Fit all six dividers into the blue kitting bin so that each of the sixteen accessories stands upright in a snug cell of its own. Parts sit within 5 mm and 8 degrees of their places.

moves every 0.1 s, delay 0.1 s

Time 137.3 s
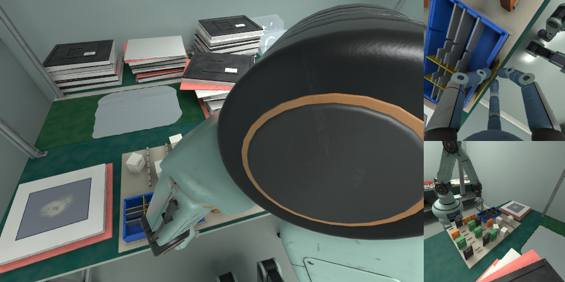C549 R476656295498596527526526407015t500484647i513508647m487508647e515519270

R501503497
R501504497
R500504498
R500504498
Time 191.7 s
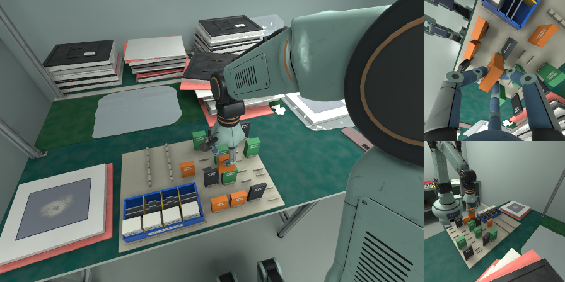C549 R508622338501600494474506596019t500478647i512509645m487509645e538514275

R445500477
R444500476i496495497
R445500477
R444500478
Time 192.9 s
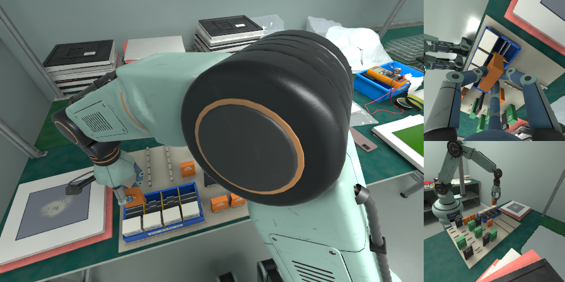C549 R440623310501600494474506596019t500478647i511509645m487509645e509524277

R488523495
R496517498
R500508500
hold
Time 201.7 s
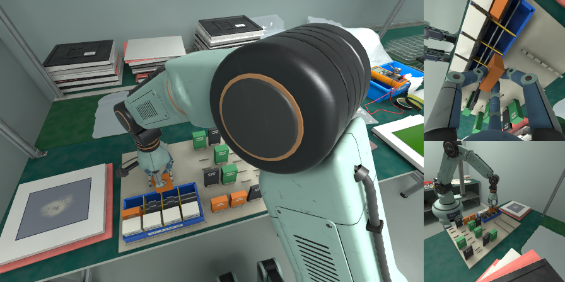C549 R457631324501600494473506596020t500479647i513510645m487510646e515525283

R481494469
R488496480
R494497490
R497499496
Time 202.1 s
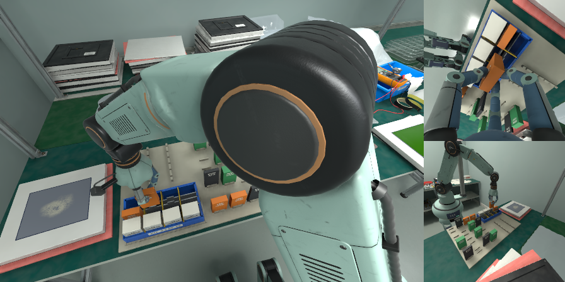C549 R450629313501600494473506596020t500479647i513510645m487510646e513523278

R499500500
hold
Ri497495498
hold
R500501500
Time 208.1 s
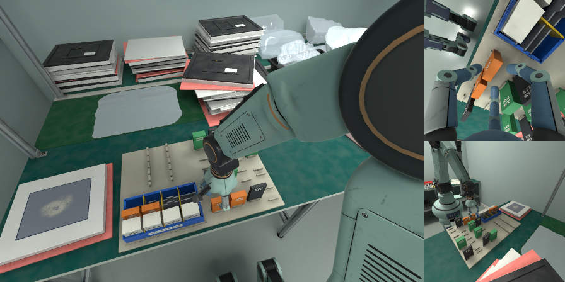C549 R505645318498600501473499596050t500467647i528517646m472517647e535514273

R500516500
R500514500
R500510500
R500505500
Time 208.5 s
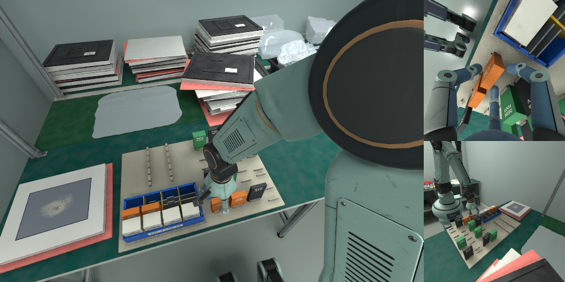C549 R505651318498600500473499596050t500467647i528517646m472517647e533516278

hold
R500500500
hold
Rt500506500i496497500m504497500
hold
Rt500506500m504497500
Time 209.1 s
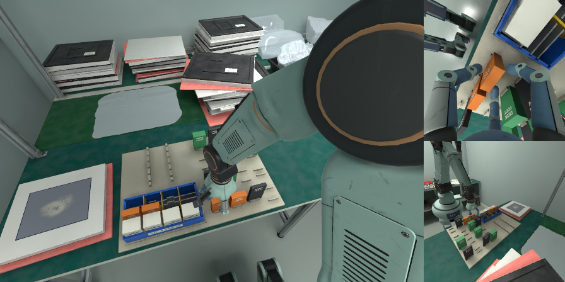C549 R505652318498600501473499596048t500468647i528516646m473517647e532517279

Rt500506500i496498500m504497500
Rt500506500i496498500m504497500
Rt500506500i496498500m504497500
Rt500506500i496498500m504498500
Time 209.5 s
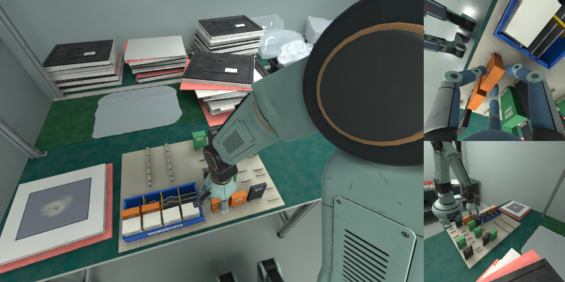C549 R505652318498600501473499596034t500476647i523513646m478513647e532517279

Rt500501500i496498500m502499500
Ri496497500m500500499
Ri496497500m499500500
Ri495496500
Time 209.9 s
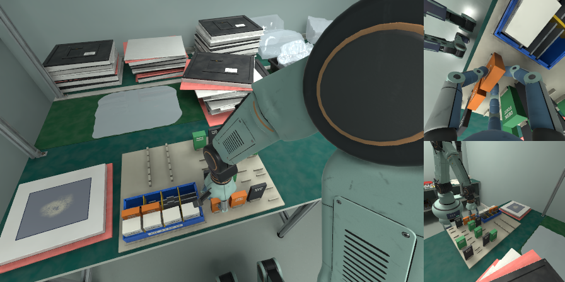C549 R505652318498600501473499596029t500478647i519512647m480512647e532517279

Rt500503499i499498499m500499500
Rt500506498i495496497m505497498
Rt500510496i492495495m509495496
R500499500
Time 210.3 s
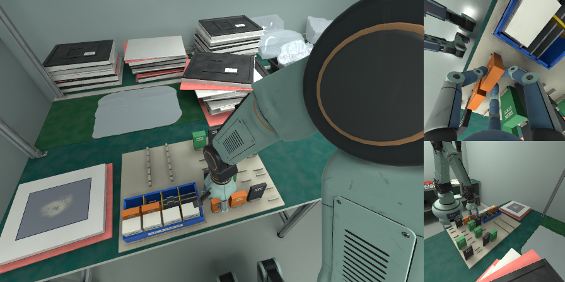C549 R505652318498600501473499596027t500478647i517511647m480512647e532517279

R500494501497500499500i494494497m505495498
R500487501495500498500i496493498m502495499
R500476500495500499500
R499465500
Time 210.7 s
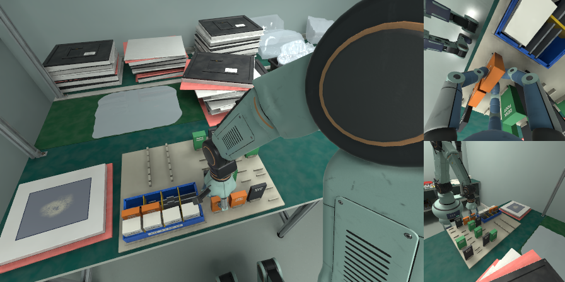C549 R505649318500600497473503596022t500480647i514511646m484511645e533516278

R494461499i497492497
R488465499499500499500
R476472500
R466481499
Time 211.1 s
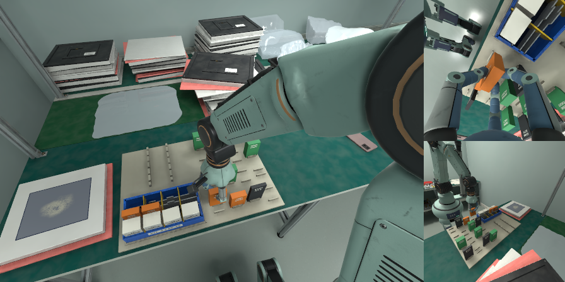C549 R502634317500600494473505596022t500479647i514510646m484511645e537512269

R454485498i498493498m501495499
R447485498
R447486498
R453490499
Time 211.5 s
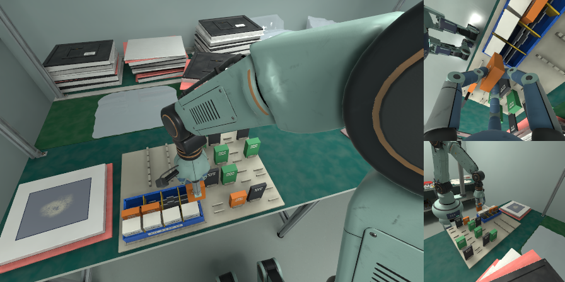C549 R483626317501600494473506596022t500479647i514510646m484511645e532513271

R462499499i498492498m500495499
R469508499
R482513499
R494514500
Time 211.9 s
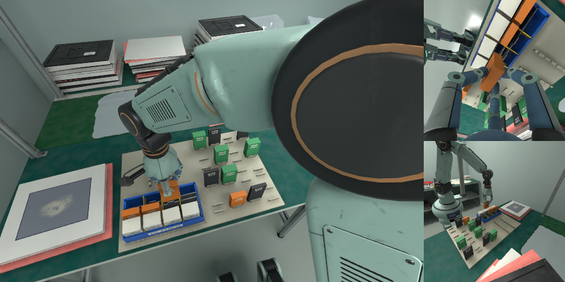C549 R466625316501600494473506596022t500479647i515510646m484510645e523517275

R499509500
hold
hold
hold
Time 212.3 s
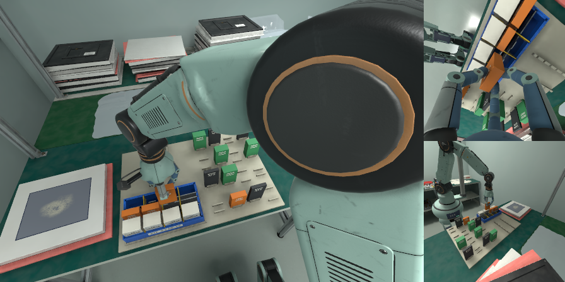C549 R464629316500600494473506596022t500479647i514510646m484510645e521519276

R501504500501501500500
R501508499502501500500
R500510499503500500500
R500511499503500500500i498493498m499494499
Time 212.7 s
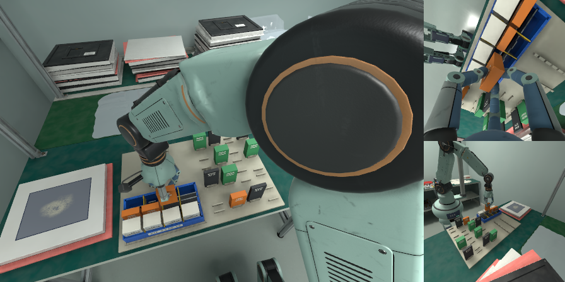C549 R464631316500600496474504597022t500479647i514510646m484510645e521519276

R500514499502501500500
R500516500502501500500
R500519500i495495497m505497498
R501521499
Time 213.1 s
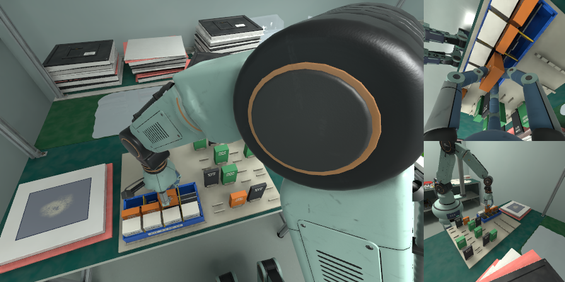C549 R464637316500600499475501597022t500479647i514510646m483510645e519520277

R501522500
R500520501
R500517500
R500512500
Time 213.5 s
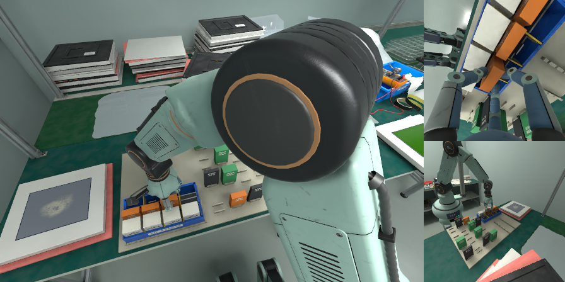C549 R464647316500600499475501597021t500479647i514510645m485511645e515523281

R500506500t500508497m502495498
hold
Rm503496498
hold
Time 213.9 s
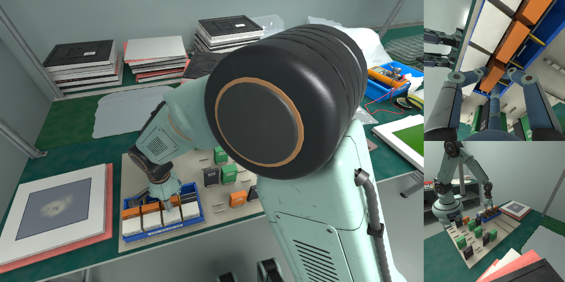C549 R464649316500600499475501597021t500479647i513511645m485511645e513525282

Rt500506498i497496498m503497499
Rt500502499i499499499m501499499
Rt500499500i501500500m499500500
Rt500496500i503501500m497501500
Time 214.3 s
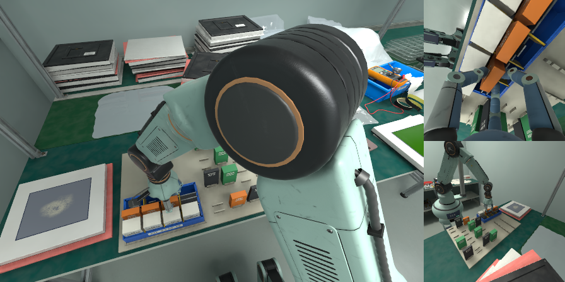C549 R464649316500600499475501597022t500479647i514512646m485512645e514525282

Rt500494500i505502500m495502500
Rt500492500i510503501m491503501
Rt500491501i509502501m491503501
Rt500491501m495501501
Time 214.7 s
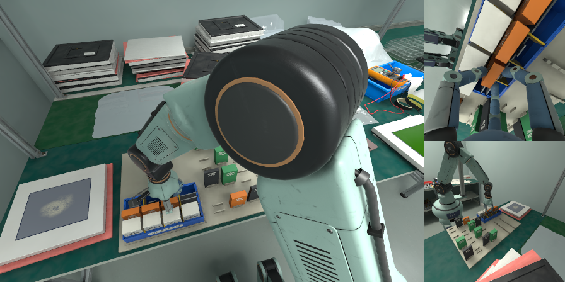C549 R464649316500600499475501597033t500476645i521514646m479514646e514525282

R500500499t500491501
R500494499t500491502
R502486499
R509478500t500496502
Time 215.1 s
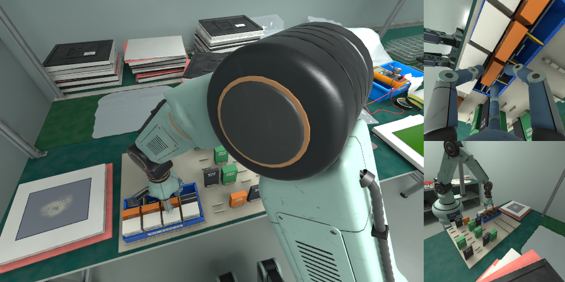C549 R464647316500600499475501597043t500468646i525515647m475515646e514524281

R517474502t500503500
R527481504t500505499
R537490505500500500500
R549495506t500502500
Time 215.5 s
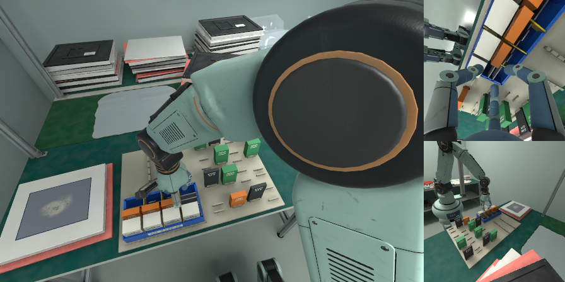C549 R474638317500600499475501597042t500470647i525515647m475515646e522519277

R557497507501500500500
R560498507501499501500
R560498506
R556498506
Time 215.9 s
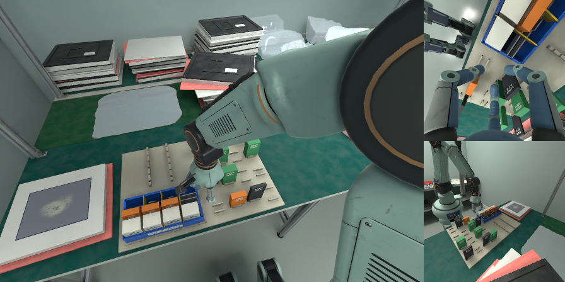C549 R499637320498600500474499597041t500471647i525515647m475515646e534513272

R548500506
R540507505
R531515503
R517518502
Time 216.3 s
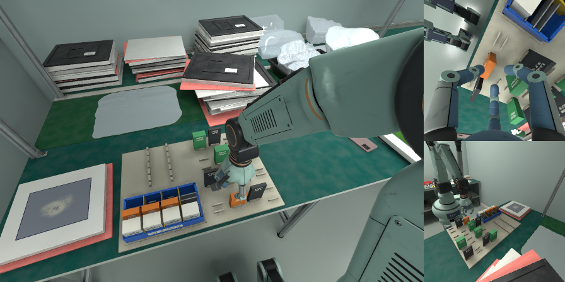C549 R518638322498600500474499597041t500471647i525515647m475515646e541511268

R506516501
R501509501
hold
R500500500
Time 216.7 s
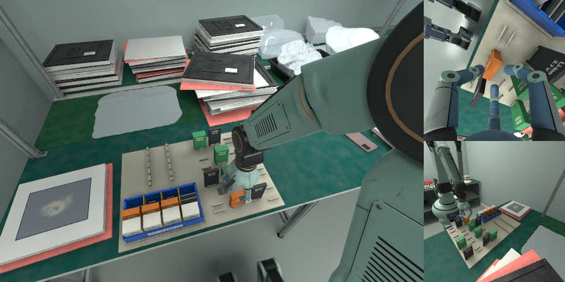C549 R521644322499600500474500597041t500471647i525515647m475515646e540513272

hold
Rt500496500i504502500m496502500
R500504500
R500508500500499501500
R500513500
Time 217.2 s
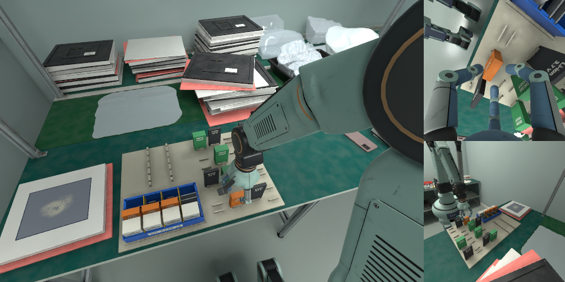C549 R521645322499600500474499597048t500468647i528516647m472516646e540513273

R500515500500500500500
R500514500
R500511500
R500506500
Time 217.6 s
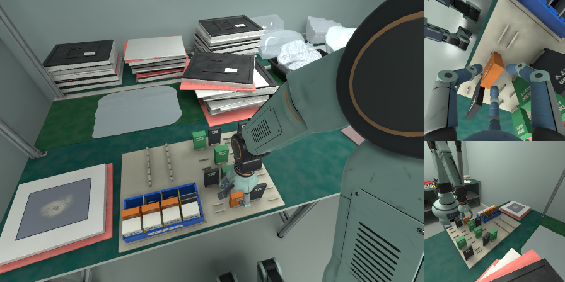C549 R521651322498600500473500596050t500467647i529517647m471517646e538515278

R500502500
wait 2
Rt500506500i496497500m504498500
hold
Rt500506500i496497500m504498500
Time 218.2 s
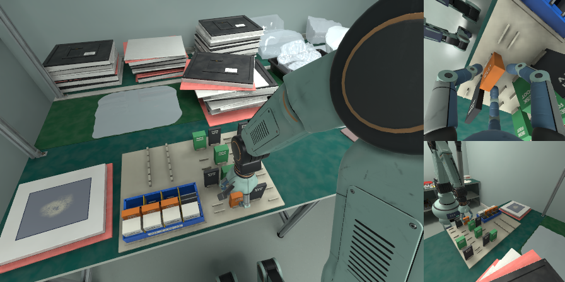C549 R521652322498600500473499596048t500469647i528516647m472516646e538516279

Rt500506500i495498500m504498500
Rt500506500i495498500m504498500
Rt500506500i495498500m504498500
Rt500506500i496497500m504498500
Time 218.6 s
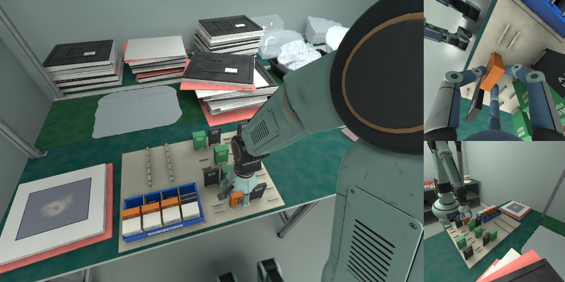C549 R521652322498600500473499596034t500477647i522513647m477514646e538516279

Rt500501500i498498500m504497500
Ri500499499m504497500
Rm504497500
Rm505497500
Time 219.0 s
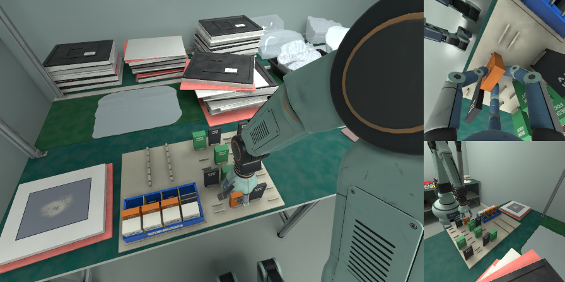C549 R521652322498600500474499596029t500478648i520512647m481512647e538516279

Rt500506498i496497499m503497498
Rt500510496i491495497m506495496
Ri491494497m506495496
R500497500499500500500i494495497
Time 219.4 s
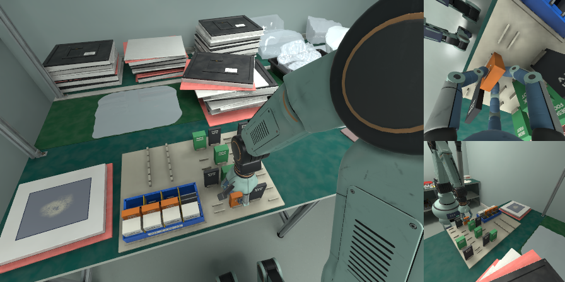C549 R521652322498600500473499596025t500479647i518511646m483511646e538516279

R500491501496500499500i497495498m504494497
R500481501495500498500
R500470500496500499500i496495498m505495498
R495466499
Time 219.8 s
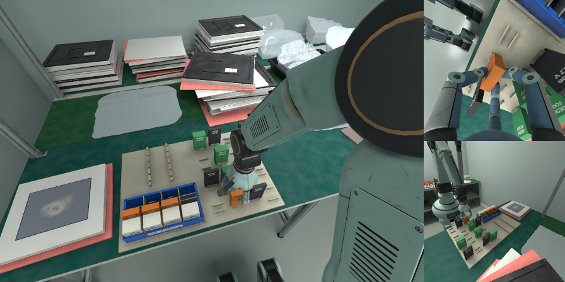C549 R521648322500600496474504596022t500480647i515511645m485511645e538515277

R488469500499500500500
R477477499
R465486499
R453491498
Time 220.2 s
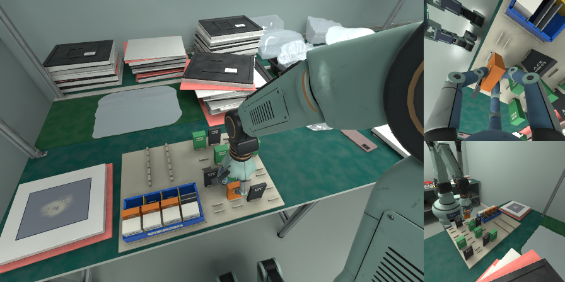C549 R516635322500600494474506596022t500480647i515511645m486511646e540512269

R444492497500500500500
R441492497
R445493497
R457494498
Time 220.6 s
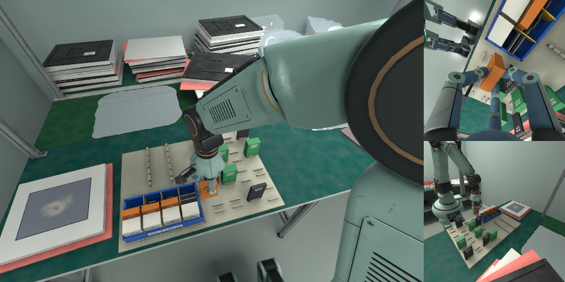C549 R493631321501600494474506596022t500480647i515511645m486511646e534514272

R471496498
R484498499
R494500500
R499500500
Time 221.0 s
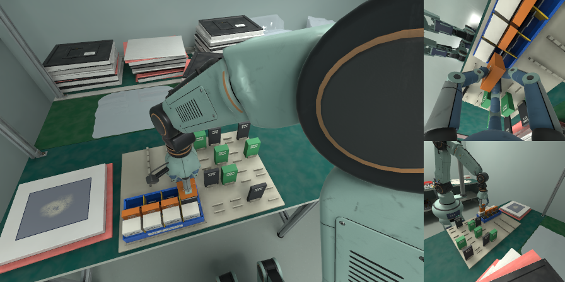C549 R479629320500600494474506596022t500480647i515511645m486511646e528516275

hold
Rm503494497
R500503500
R501509499502501501500
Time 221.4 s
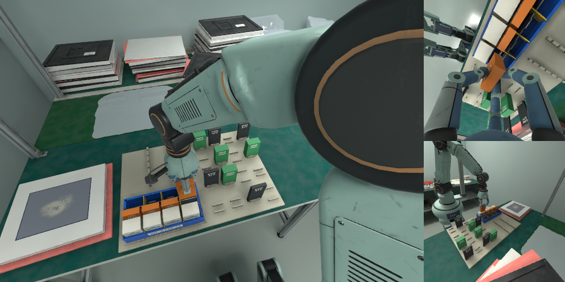C549 R479629320500600494474506596022t500480647i515511645m486511646e528516275

R502515498503501502500
R502519497503501503500
R501521498
R501522500
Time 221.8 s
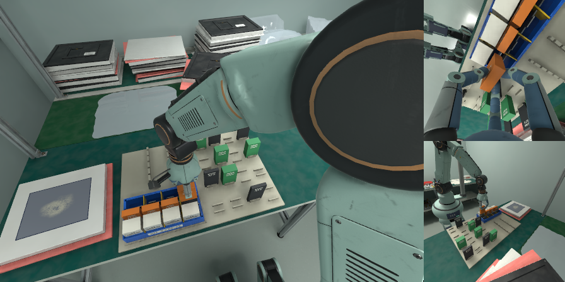C549 R479635320497600497475502597022t500480647i515511645m486511645e528516275

R500522500
R500522500
R500519500
R500514500
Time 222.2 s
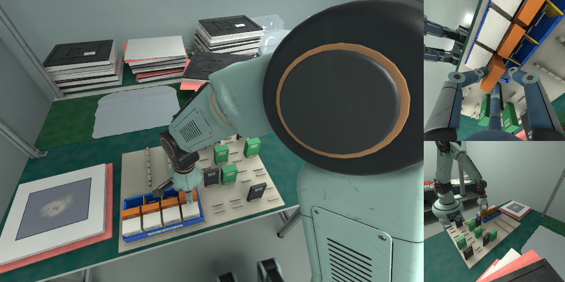C549 R480645319497600497475502597022t500480647i515511645m486511645e524519280

R500509500
Rm504495498
hold
hold
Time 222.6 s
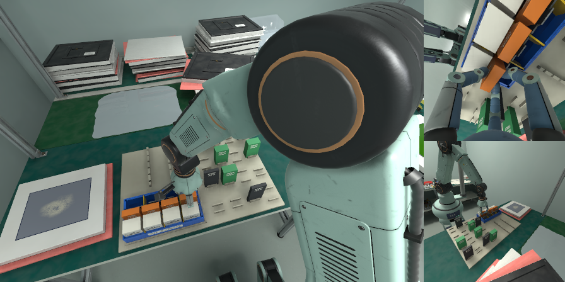C549 R479649320497600497475502597022t500480647i515511645m486511645e522521282

R500501500t500504499i498497499m502497499
Rt500499500i499500500m500499500
Rt500498500i502501500m498501500
Rt500496500i504502500m496502500
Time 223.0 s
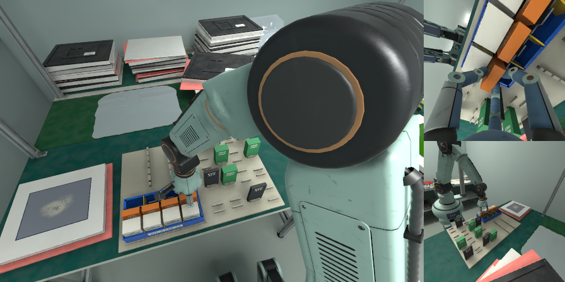C549 R479648320497600497475502597023t500479647i515512646m485512646e522521282

Rt500489500i511504500m490505500
Rt500479499i520509500m480509500
Rt500478499i515506501m484506501
Rt500483499m491503501
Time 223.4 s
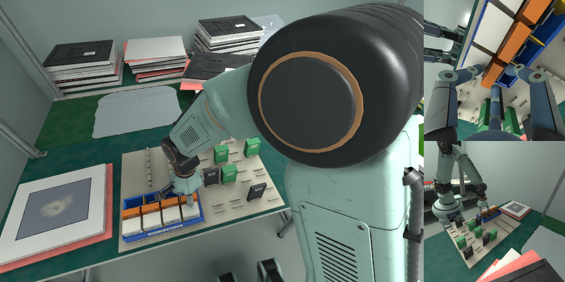C549 R479649320497600497475502597052t500464646i529518646m472518646e522521282

Rt500497501
Rt500505501
Rt500507501
Rt500505500
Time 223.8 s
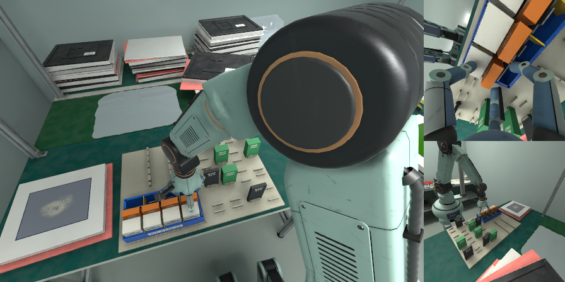C549 R480649320497600497475502597064t500458647i534520646m467519647e522521282

Rt500503500
Rt500502500
R500497500t500502500
R500490500
R503481503t500499500
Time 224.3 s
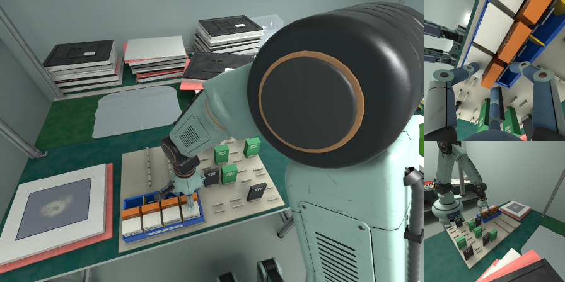C549 R480648320497600497475502597061t500462647i534520646m467519647e522521281

R509474509t500499500
R517475516
R524484524
R532492532
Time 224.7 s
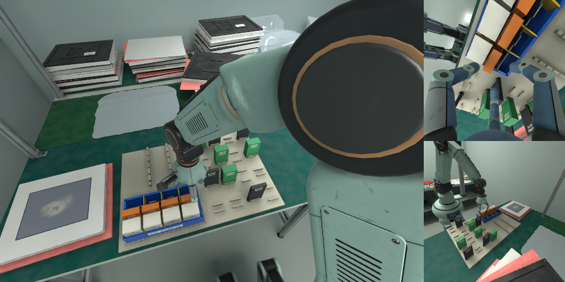C549 R483639323497600498475501597061t500461647i534520646m467519647e528517278

R538496538501499499500
R543497541
R545496544
R545496544501500499500
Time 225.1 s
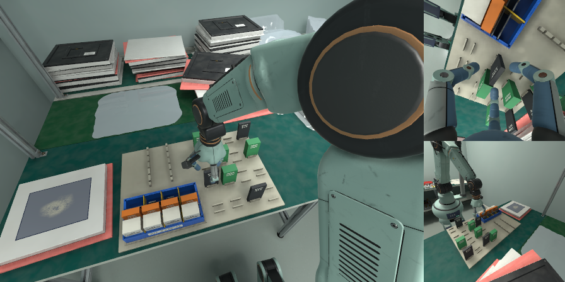C549 R500636339497600498474501597061t500461647i534520646m467519647e533518282

R545497544
R545497543
R545496544501500499500
R542496542502500499500
